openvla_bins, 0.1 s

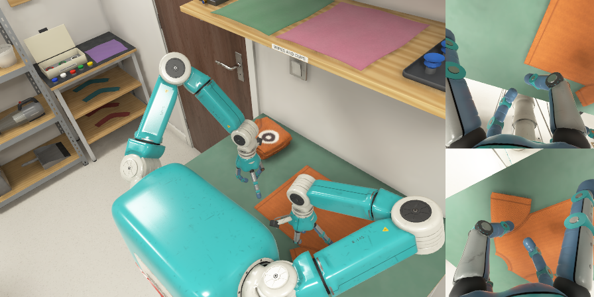R 244 268 1100, 13 72 68, 47 -65 60, 24, tips 0 -20 123, 92 0 112, 0 17 122, -92 0 112. L 98 107 1264, 13 72 68, 96 -27 10, 19, tips 0 18 122, 96 0 108, 0 -14 121, -96 0 108. Base. Camera 1895, -14 -72 -68

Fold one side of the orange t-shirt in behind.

128 133 129 130 137 136 60 128 128 128 128 128 128 128 128 128 128 128 128 131 134 131 126 120 121 54 128 128 128 129 128 128 128 128 128 127 128 128 128 128 128
